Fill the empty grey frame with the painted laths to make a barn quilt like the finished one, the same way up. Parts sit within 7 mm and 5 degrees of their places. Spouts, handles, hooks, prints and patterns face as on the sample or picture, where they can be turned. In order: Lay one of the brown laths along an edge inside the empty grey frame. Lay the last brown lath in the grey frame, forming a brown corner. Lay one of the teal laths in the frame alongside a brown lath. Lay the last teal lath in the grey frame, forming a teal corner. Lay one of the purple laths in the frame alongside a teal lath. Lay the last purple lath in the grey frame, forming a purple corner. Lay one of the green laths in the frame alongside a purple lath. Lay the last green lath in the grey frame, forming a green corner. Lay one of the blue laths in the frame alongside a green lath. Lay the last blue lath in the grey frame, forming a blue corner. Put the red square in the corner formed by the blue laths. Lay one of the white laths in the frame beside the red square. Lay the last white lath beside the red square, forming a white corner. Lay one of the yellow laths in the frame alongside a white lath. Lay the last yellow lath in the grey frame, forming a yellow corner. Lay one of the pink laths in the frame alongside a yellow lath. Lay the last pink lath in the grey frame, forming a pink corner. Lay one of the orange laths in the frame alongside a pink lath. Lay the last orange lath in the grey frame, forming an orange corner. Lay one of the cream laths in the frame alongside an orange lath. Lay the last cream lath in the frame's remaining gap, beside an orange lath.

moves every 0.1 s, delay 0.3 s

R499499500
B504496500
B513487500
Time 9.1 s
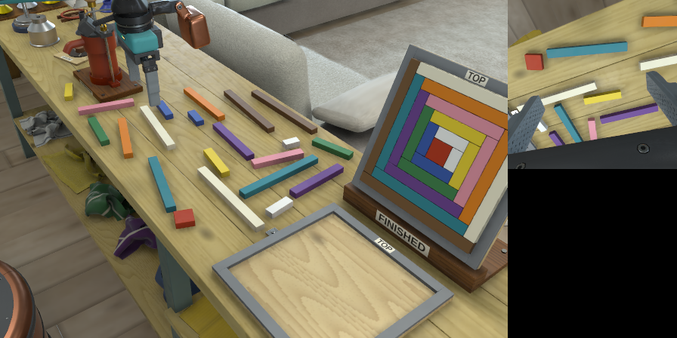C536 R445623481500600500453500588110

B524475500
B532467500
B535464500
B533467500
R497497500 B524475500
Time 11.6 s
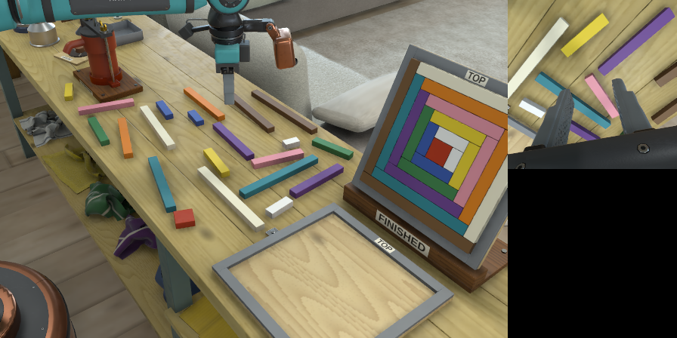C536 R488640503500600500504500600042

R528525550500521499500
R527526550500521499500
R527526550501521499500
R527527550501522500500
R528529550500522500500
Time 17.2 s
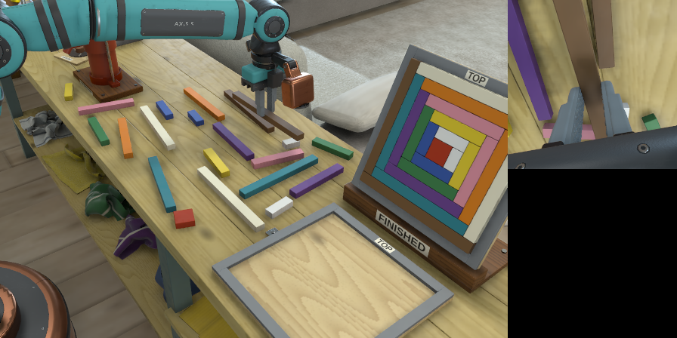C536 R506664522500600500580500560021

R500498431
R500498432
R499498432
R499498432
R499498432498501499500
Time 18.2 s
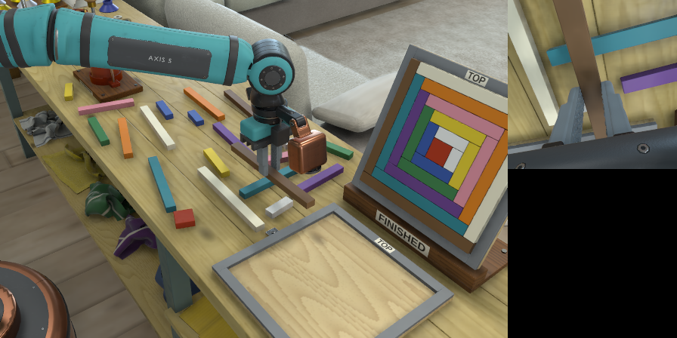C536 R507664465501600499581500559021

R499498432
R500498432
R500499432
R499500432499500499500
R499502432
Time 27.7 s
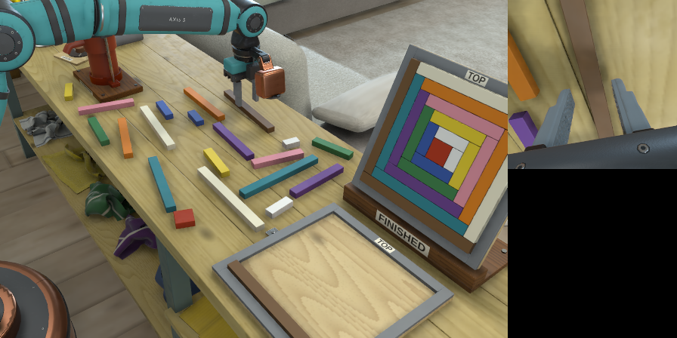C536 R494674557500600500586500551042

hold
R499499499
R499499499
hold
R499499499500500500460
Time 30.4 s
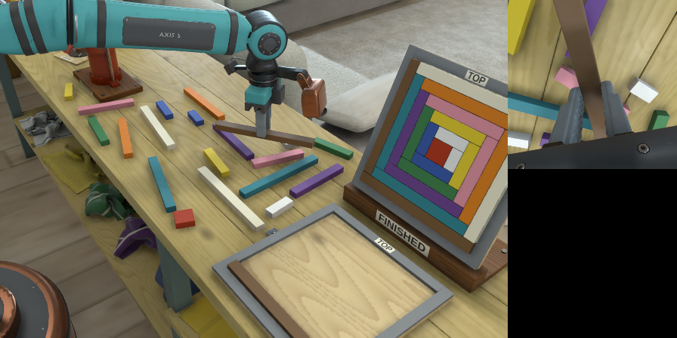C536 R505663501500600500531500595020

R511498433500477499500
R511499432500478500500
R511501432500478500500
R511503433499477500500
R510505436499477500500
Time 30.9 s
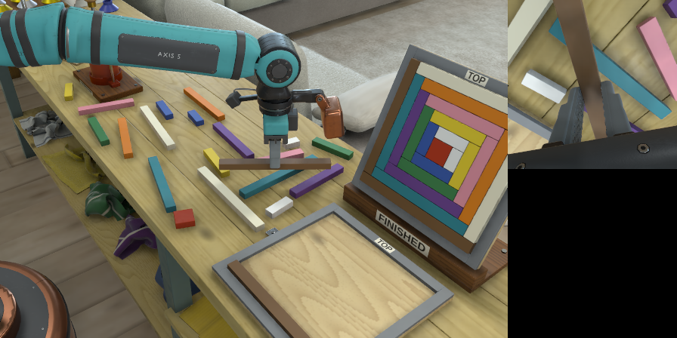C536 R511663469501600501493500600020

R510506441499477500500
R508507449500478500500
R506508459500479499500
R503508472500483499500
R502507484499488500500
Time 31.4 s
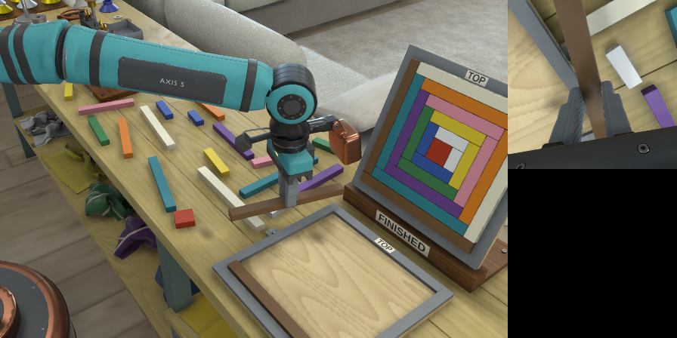C536 R516666441500600501460500592020

R501504492499493500500
hold
hold
R498498501
hold
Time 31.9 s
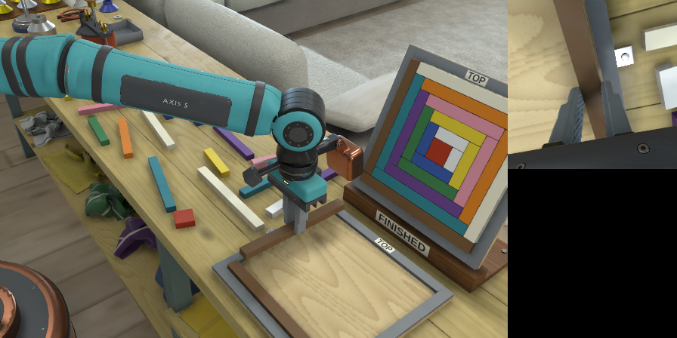C536 R518669431501600500442500581020

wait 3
R498498501
hold
hold
R499498501
hold
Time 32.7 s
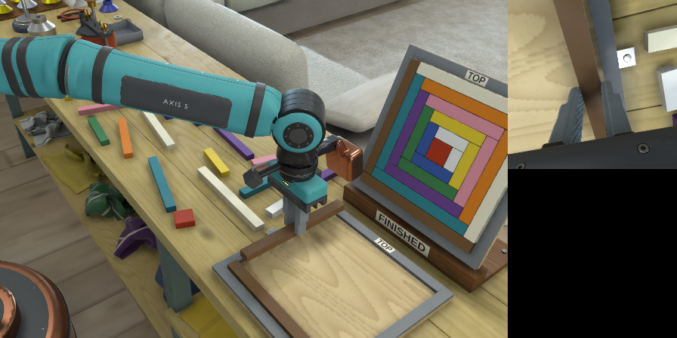C536 R518669431501600500442500581020

hold
R498504500
R498510499
R496511498
R496507497
R495505498
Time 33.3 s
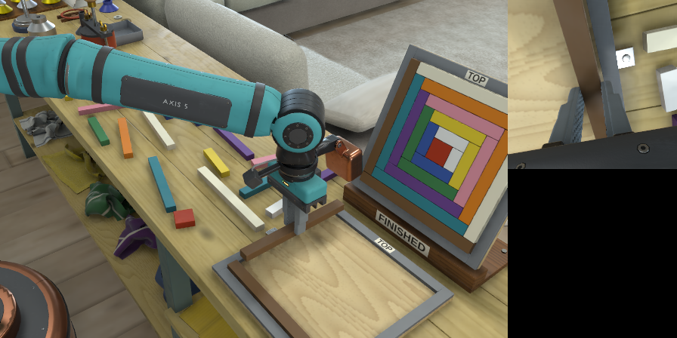C536 R517671431501600500442500581020

R496506500
R497506502
R497504503
hold
hold
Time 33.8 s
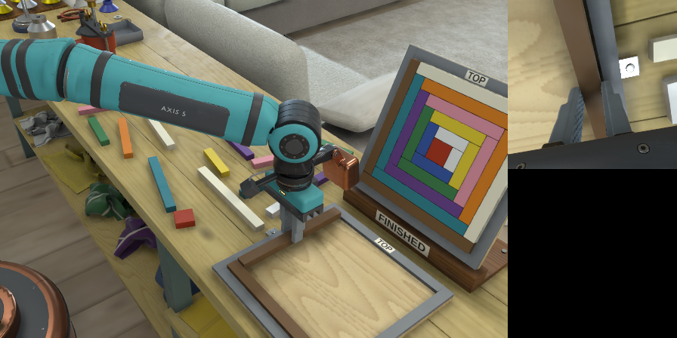C536 R516675430501600500442500581020

R499499500
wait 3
R498498501500500500522
hold
hold
R499499500
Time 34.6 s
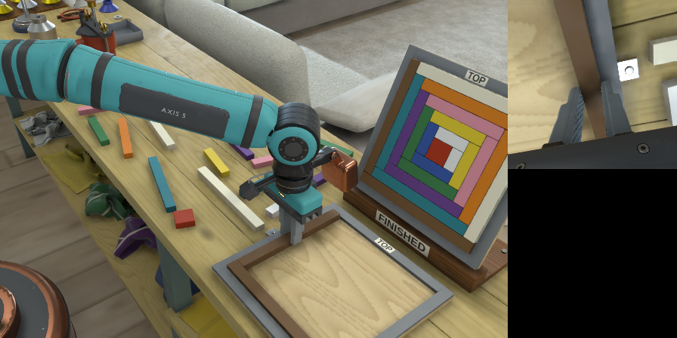C536 R516676431501600500442500581020

hold
hold
hold
R499491500
R499484502
R499478508
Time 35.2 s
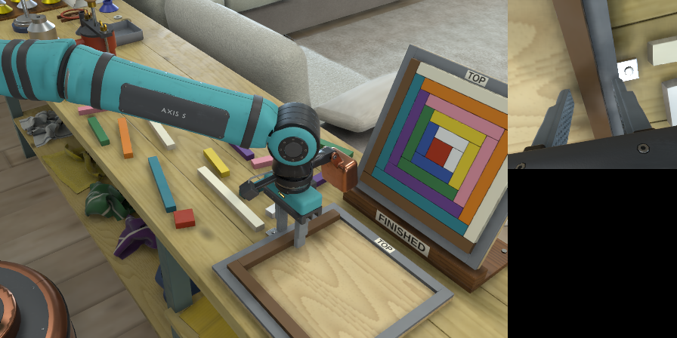C536 R516676431501600500442500581042

R498477517
R497480531500499500500
R496484543
R496489555
R496494561500499500500
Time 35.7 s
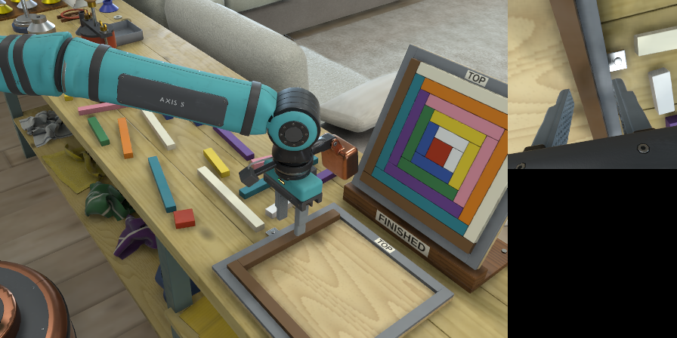C536 R516669434501600500442500581042

R496499565
R495502565
R495505562500499500500
R495507557
R496510549
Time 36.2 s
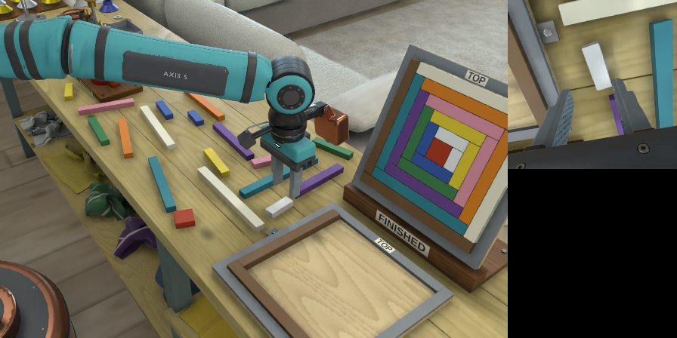C536 R514666458500600500440500580042

R497511539501499500500
R498511527
R498509517
R498505508
R499501503500500500500
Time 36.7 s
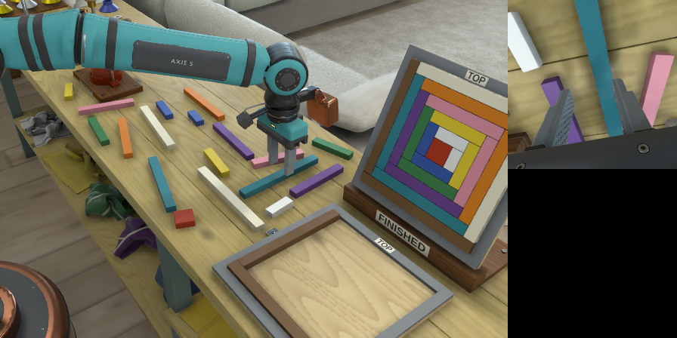C536 R513671481500600500439500579042

R499499501
hold
hold
R499505500
R499512500
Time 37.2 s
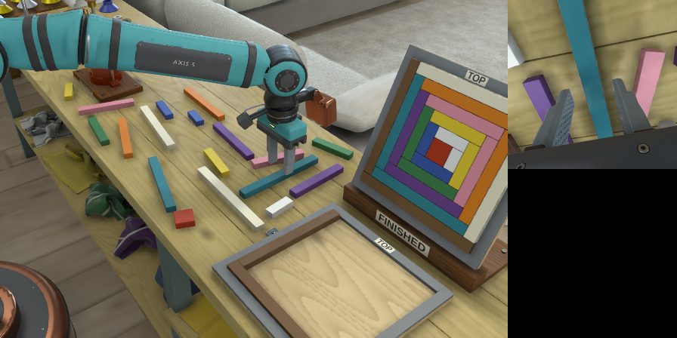C536 R513673483500600500439500579042

R499514500
R499511500
R499506500
hold
hold
hold
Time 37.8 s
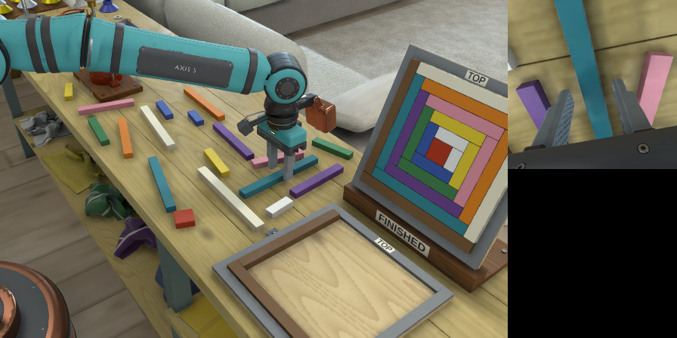C536 R513677483500600500439500579042

R498498500500500500460
R498498500500500500460
R499498500500500500467
hold
R499497501
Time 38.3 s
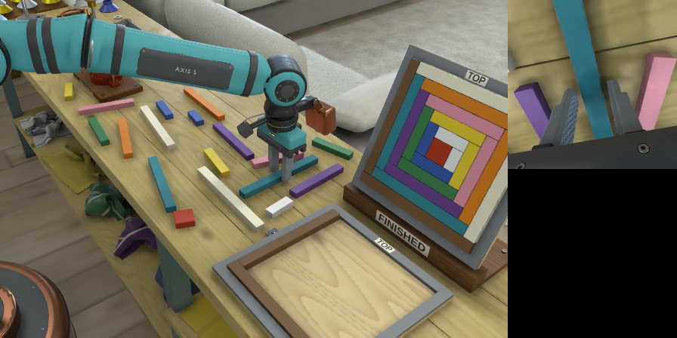C536 R513678483500600500439500579023

R499488501
R498478500500499500500
R499470494501496500500
R499469486501491501500
R499472475502485502500
R499478465502481503500
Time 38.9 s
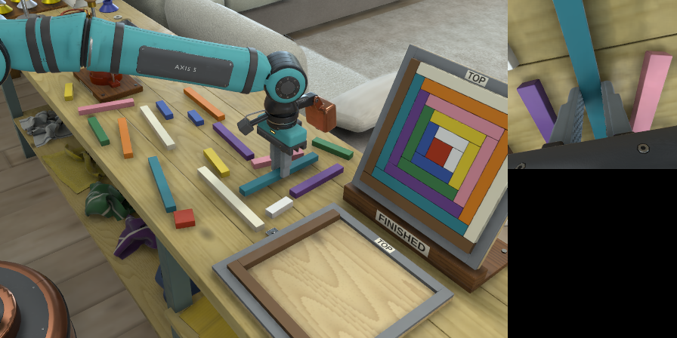C536 R513674483500600500439500579020

R499484456503478503500
R498490450503477504500
R498494448502477504500
R499497447502477504500
R499498447501477504500
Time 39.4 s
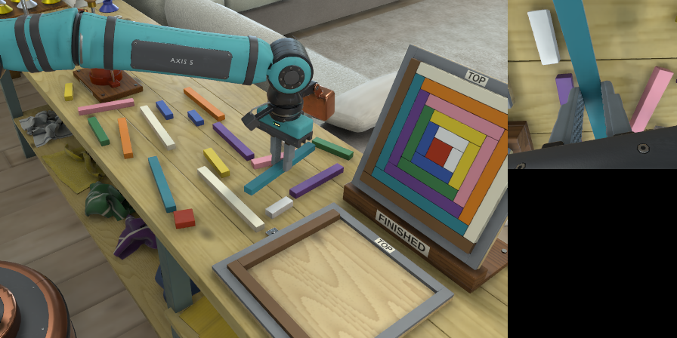C536 R513664470496600503421495561020

R499499446501476504500
R498498446501476504500
R498498446501477504500
R498497446500477504500
R499499446500477504500
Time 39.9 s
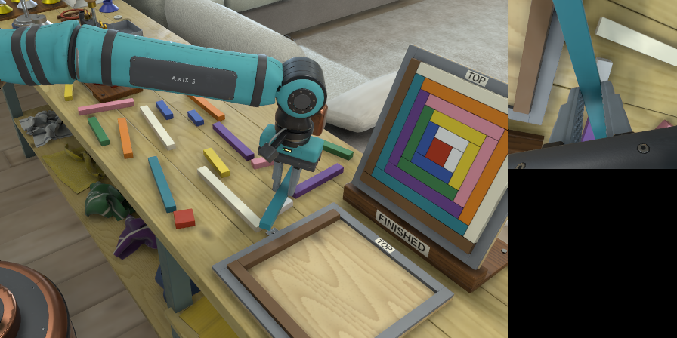C536 R513664449490599504406489533020

R499499446499477505500
R499500445499477505500
R499501445499477505500
R499502445499477504500
R499504447499477504500
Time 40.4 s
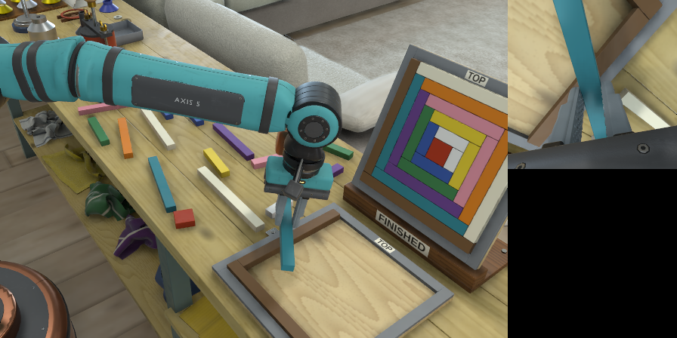C536 R513664425483599500401483498020

R499505451498477504500
R499506459498477504500
R499508467497478504500
R499508477497483503500
R499506486498487502500
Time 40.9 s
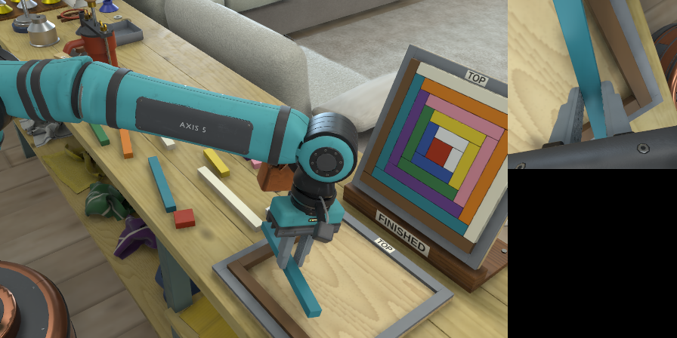C536 R513665402478597492409477465020

R499504493
hold
R499499500
hold
hold
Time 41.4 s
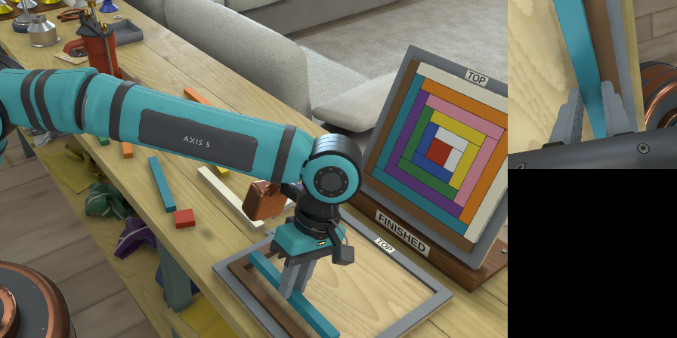C536 R513669392476596484422471444020

hold
R498504500500500499500
R497510500
R496513500
R496512500
R496508501
R496504501
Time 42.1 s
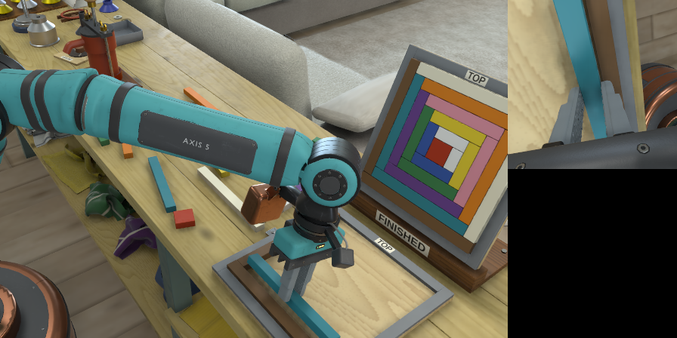C536 R513671391477596484422472444020

hold
hold
hold
R499499500500500500522
hold
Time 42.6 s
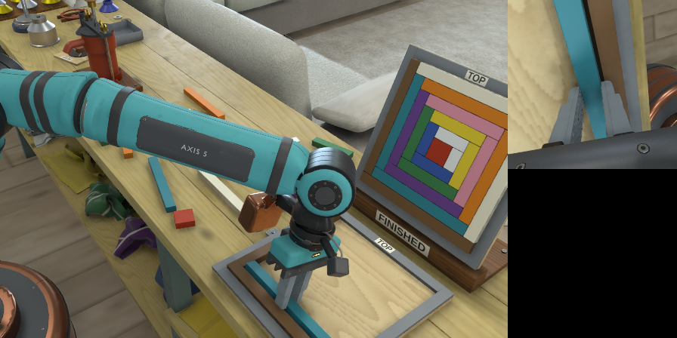C536 R512675391477596484422472444020

hold
hold
R498498500
R494498497
R490498494
